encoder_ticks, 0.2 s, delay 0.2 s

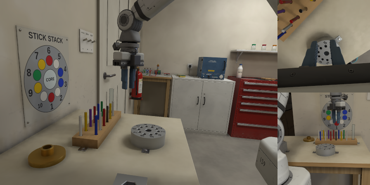R joints 16 28 93 -1 59 15, 596 -151 181, -1 -1 -100, -50 -86 1, 24. Torso joints 502. Camera 398 442 283, 25 -95 -20, -96 -26 5
2225,2369,3111,2041,2714,2219,24,502

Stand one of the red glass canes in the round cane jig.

2156,2467,2990,2047,2735,2363,24,502
